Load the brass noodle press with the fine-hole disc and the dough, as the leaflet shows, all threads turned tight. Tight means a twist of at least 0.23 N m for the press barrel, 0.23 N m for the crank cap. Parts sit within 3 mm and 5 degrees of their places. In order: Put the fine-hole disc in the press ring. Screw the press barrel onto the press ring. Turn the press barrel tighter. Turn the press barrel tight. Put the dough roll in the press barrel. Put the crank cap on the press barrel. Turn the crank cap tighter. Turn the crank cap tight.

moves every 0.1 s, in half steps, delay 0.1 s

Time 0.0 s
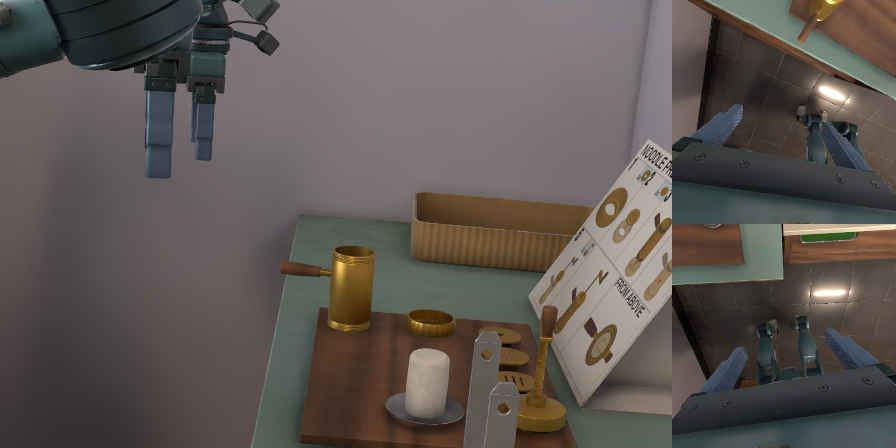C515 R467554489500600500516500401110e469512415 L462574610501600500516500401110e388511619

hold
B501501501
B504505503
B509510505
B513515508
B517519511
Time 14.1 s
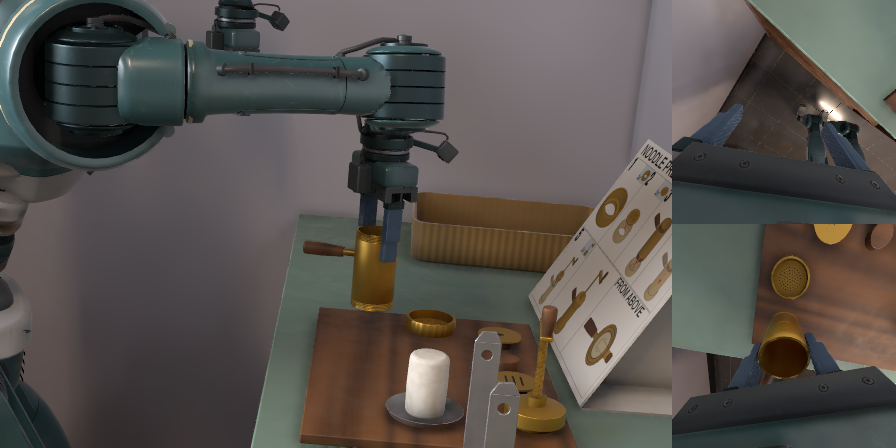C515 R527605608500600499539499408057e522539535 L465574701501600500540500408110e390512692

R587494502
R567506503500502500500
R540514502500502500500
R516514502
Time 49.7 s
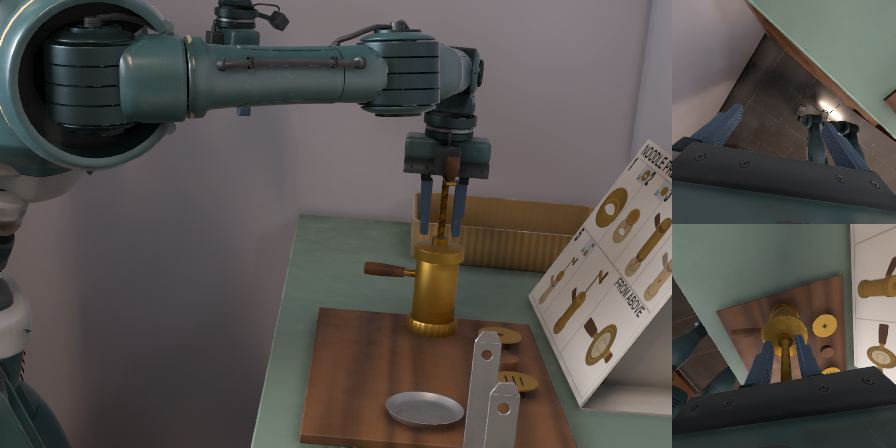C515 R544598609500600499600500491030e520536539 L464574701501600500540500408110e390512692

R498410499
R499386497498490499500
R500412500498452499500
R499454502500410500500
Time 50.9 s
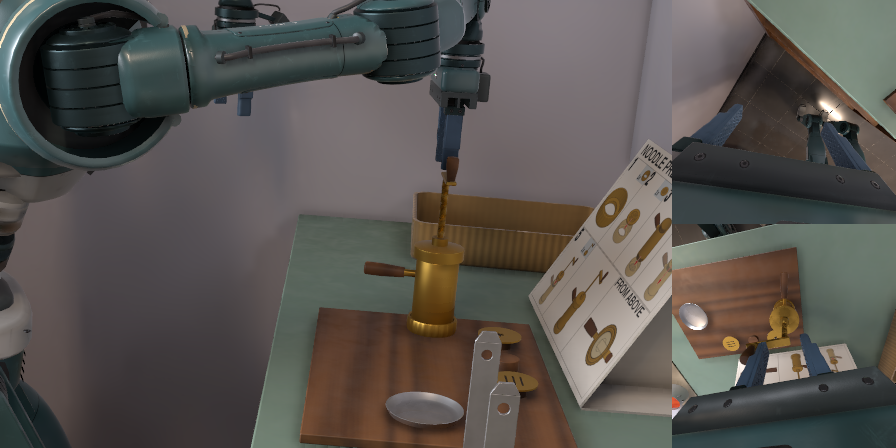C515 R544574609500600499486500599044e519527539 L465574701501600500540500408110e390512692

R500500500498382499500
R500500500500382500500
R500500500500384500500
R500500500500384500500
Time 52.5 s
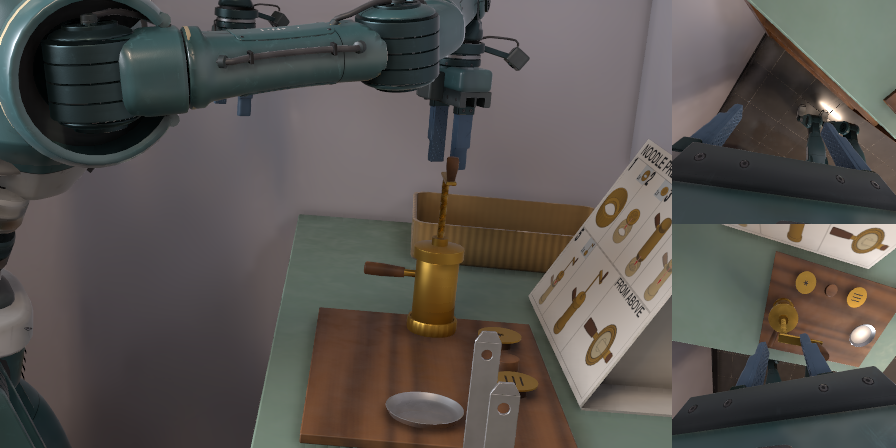C515 R544574609500600499552499414044e519529540 L465574701501600500540500408110e390511692

R500514500500414500500
R499528502500444500476
R500548500498472499500
R501566498498492499477
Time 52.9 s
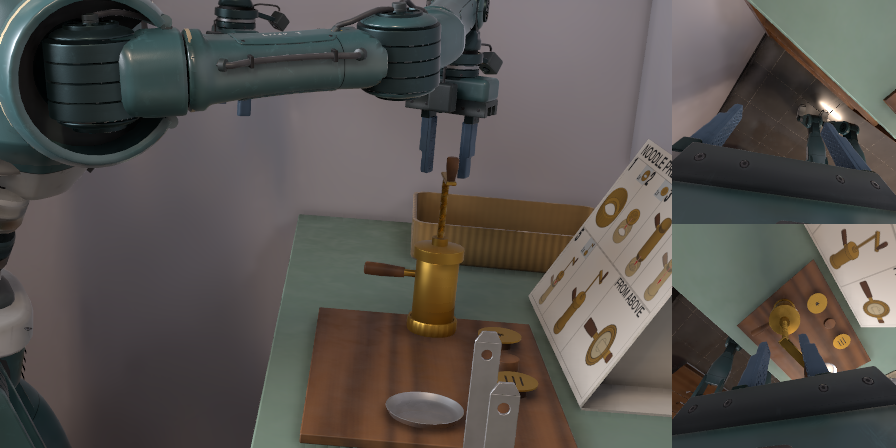C515 R544579609500600499589499455037e520531539 L465574701501600500540500408110e390511692

R500574500
R498574499
R498564499
R500540500502500501500
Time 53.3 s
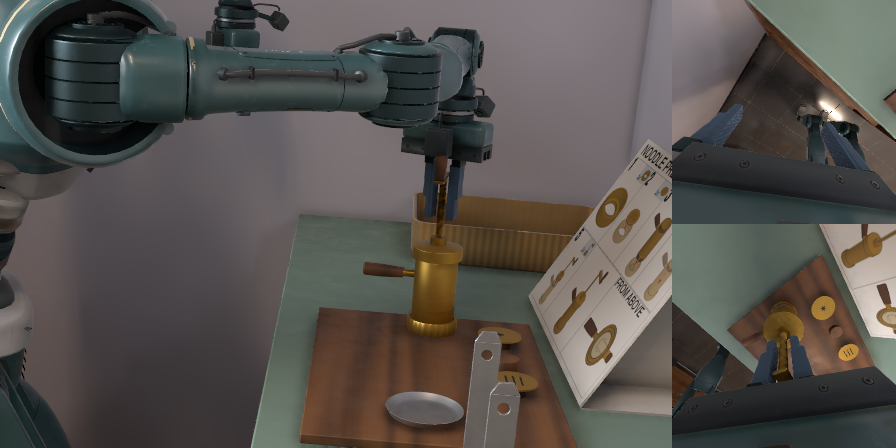C515 R544594608500600498590499457018e520539538 L465574701501600500540500408110e390511692

R499520502
hold
hold
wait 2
R501502498500520500482
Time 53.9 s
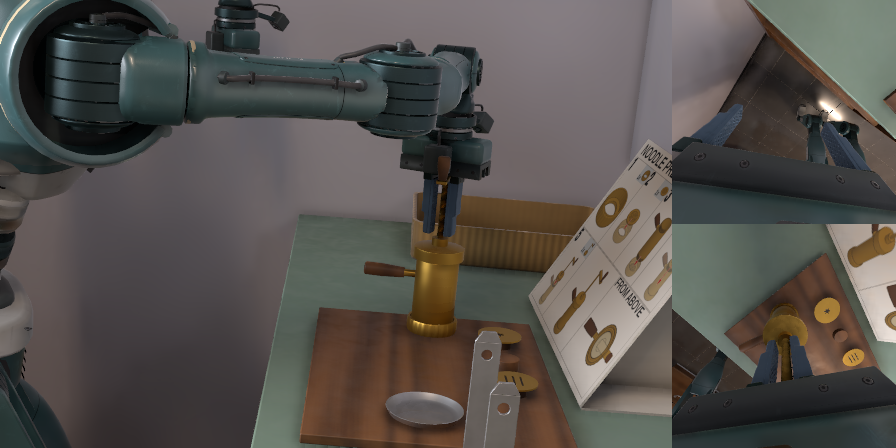C515 R544598609500600499590499457018e520541538 L465574701501600500540500408110e390511692

R501504498500544500500
R502506501500574500500
R500508500500598500500
R500508500500610500500
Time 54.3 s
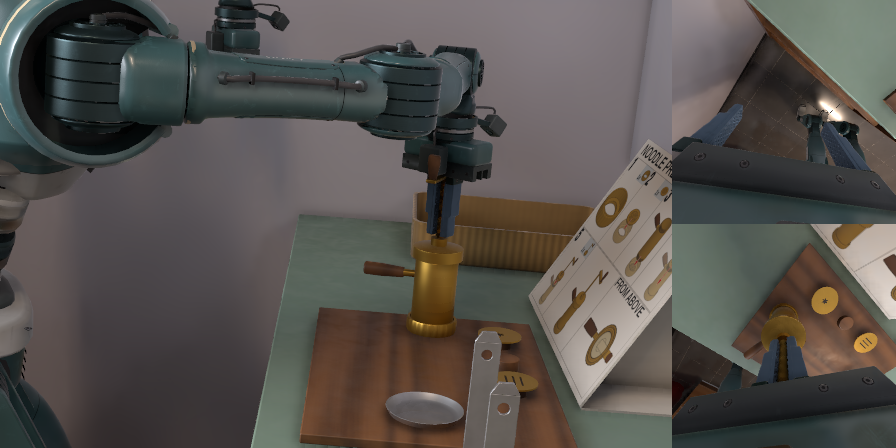C515 R545598608500600499572499430009e520542538 L465574701501600500540500408110e390511692

R499508502500614500500
R499506502500616500500
R499506504500614500500
R500506504500614500500
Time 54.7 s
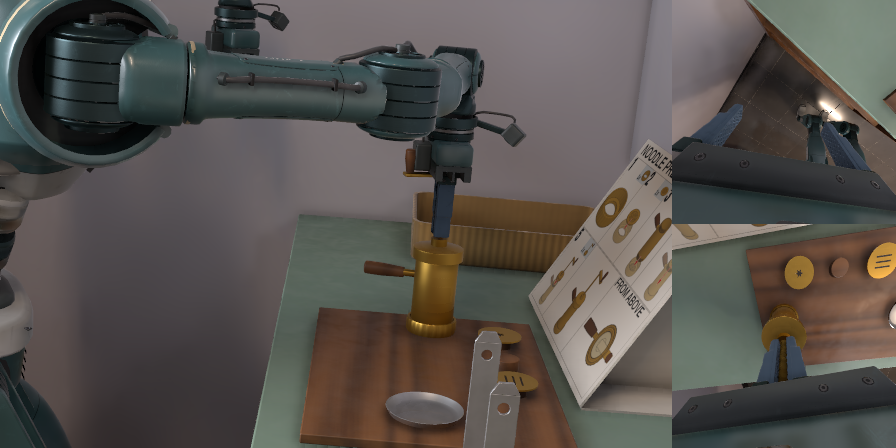C515 R545598608500600499494499400009e520542538 L464574701501600500540500408110e390511692

R500506504502614501500
R501506503502614501500
R500506504503614499500
R500506504503614499500
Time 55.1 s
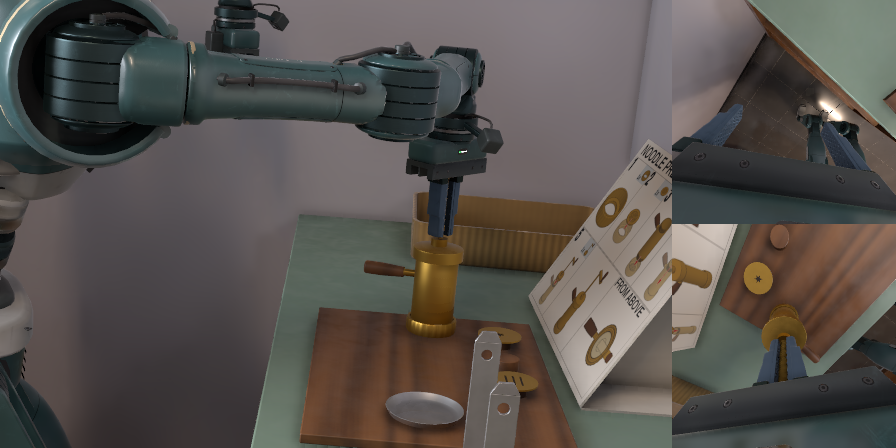C515 R545598608500600498420499439009e520542539 L464574701501600500540500408110e390511692

R502506505503614499500
R503506503503614499500
R503506503503614499500
R503506503503616499500
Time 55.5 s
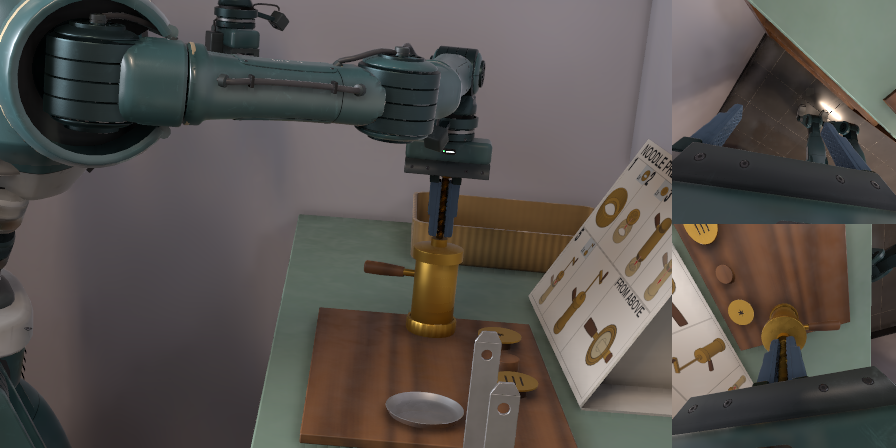C515 R545598608499600498402500521009e520543539 L464574701501600500540500408110e390511692

R503506503503616499500
R503506503503614499500
R503506503501614498500
R504506501501614498500
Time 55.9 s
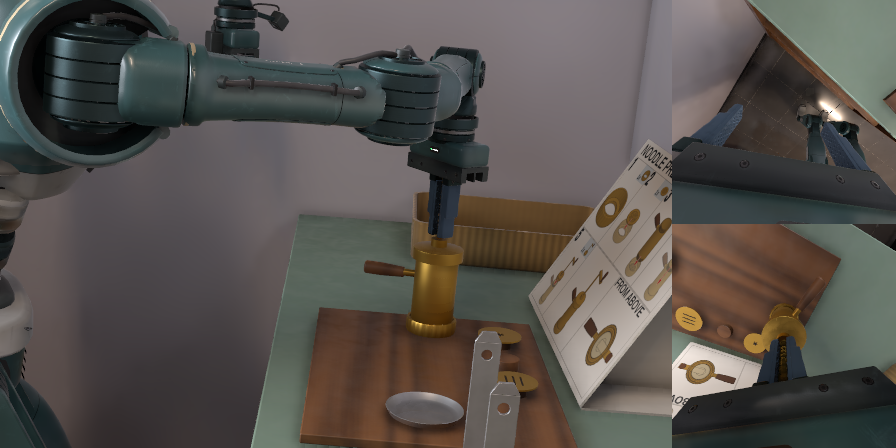C515 R545598608499600499453501588009e520543538 L464574701501600500540500408110e390511692

R504506501503614499500
R504506501501614498500
R504506501501616498500
R504506501501616498500
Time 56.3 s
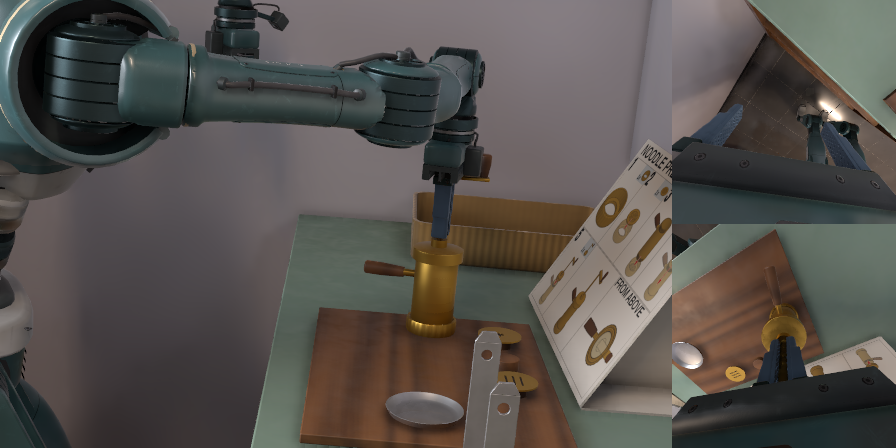C515 R545598608500600499537501593009e520544539 L464574701501600500540500408110e390511692

R502506501501614498500
R502506501501610498500
R502506501501600498500
R502506501501576498500e501496498
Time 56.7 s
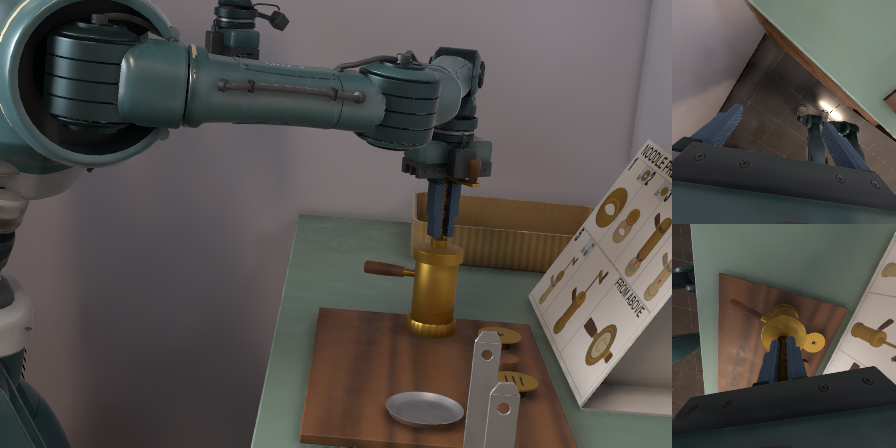C515 R545598608500600499594501533009e520545538 L464574701501600500540500408110e390511692

R502506501501548498521
R502506501501524498500
hold
hold
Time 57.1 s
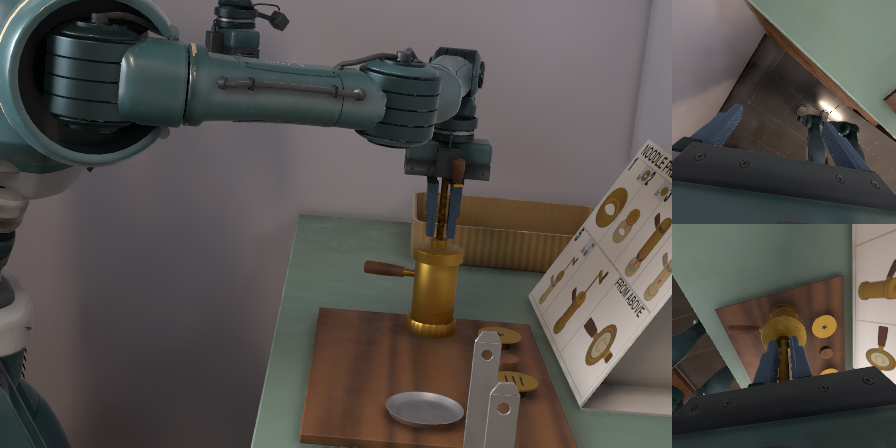C515 R545599608500600499600500493020e520544538 L464574701501600500540500408110e390511692

hold
hold
R502502501
R502480501
R500450500500498500514
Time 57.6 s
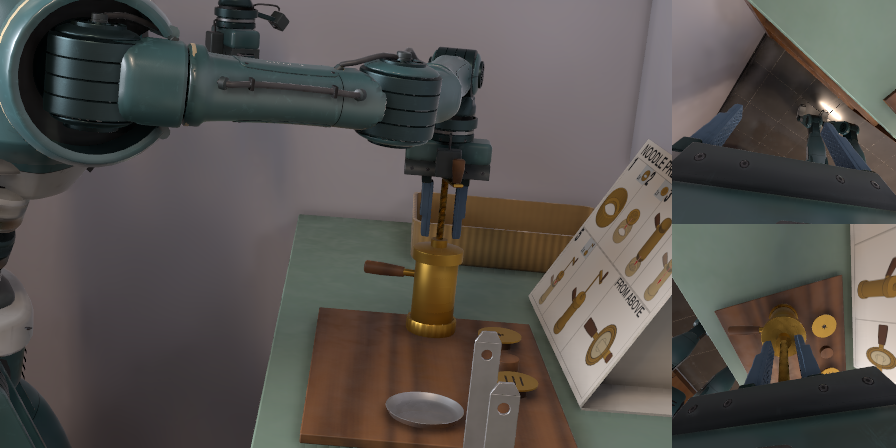C515 R545598608500600499600500492030e520544538 L464574701501600500540500408110e390511692

R500410500
R501386498500492500500
R500408500498454499500
R500448500498412499500
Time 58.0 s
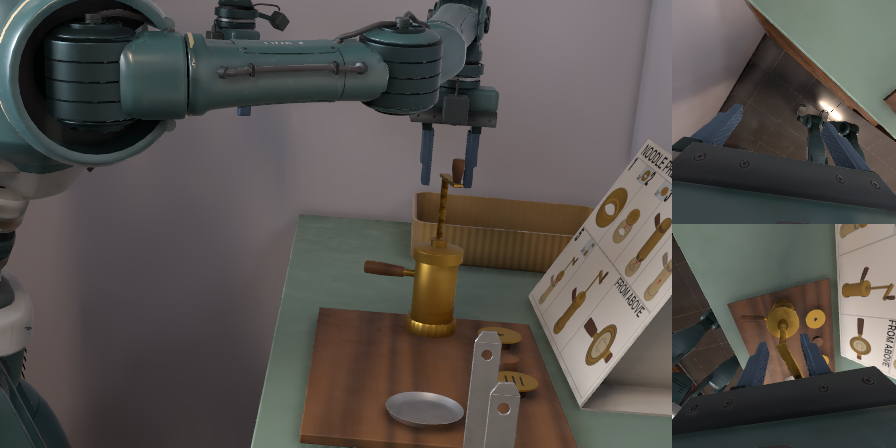C515 R545578608500600499600500500044e520535539 L464574701501600500540500408110e390511692

R500480500498390499500
R500494500500384500500
R498500499500384500500
R500502500498384499500
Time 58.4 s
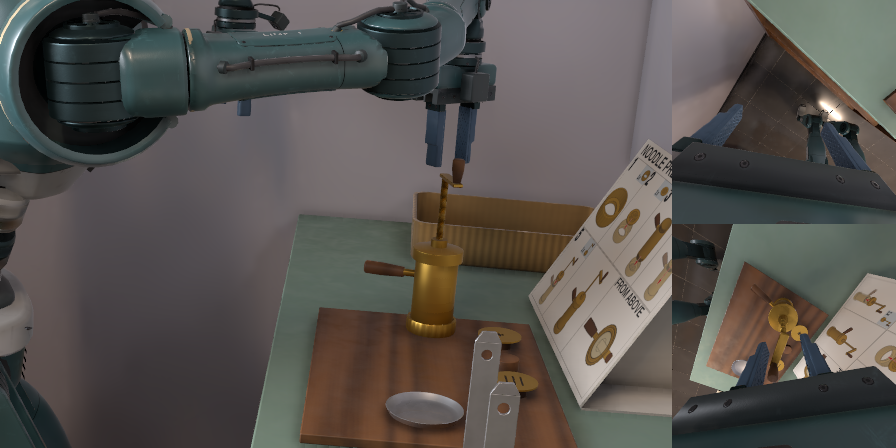C515 R545574608501600499568500573044e520531539 L465574701501600500540500408110e390511692

R500502500498382499500
R500502500497382501500
R500500500499382502500
R500500500500382500500
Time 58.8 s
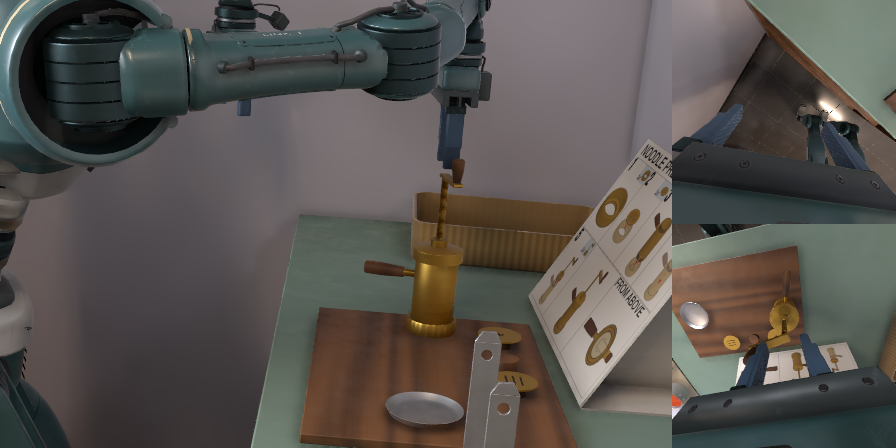C515 R545574608500600499486501599044e520531539 L465574701501600500540500408110e390511692

R500500500500384500500
R500500500498384499500
R500500500500382500500
R500500500500382500500
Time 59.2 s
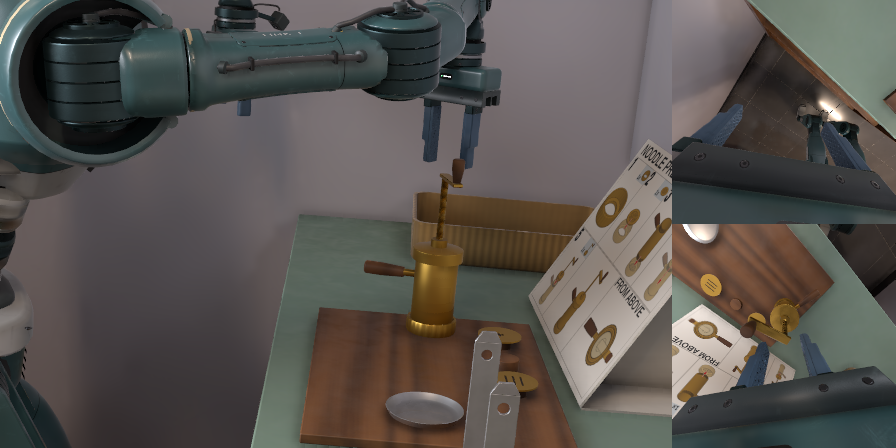C515 R545574608500600499414501552044e520531539 L465574701501600500540500408110e390511692

R500500500500384500500
R500500500498384499500
R500500500498382499500
R500500500498382499500
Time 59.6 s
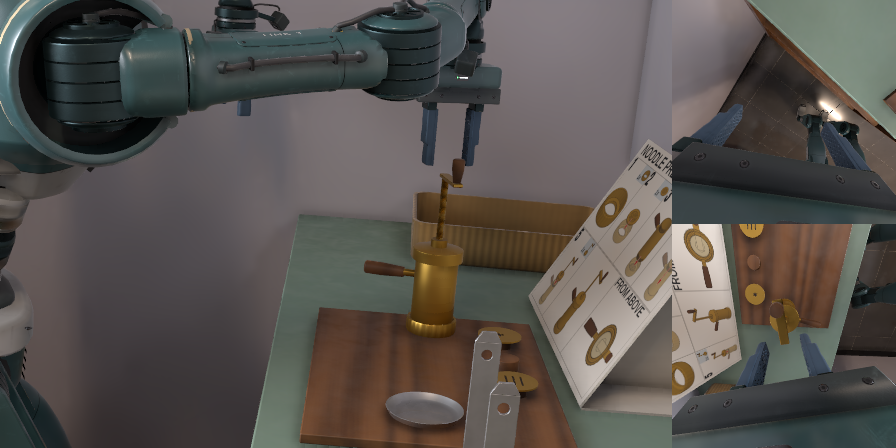C515 R545574608500600499406500466044e520531539 L465574701501600500540500408110e390511692

R500500500499382502500
R500500500499382502500
R500500500498384499500
R500500500498384499500
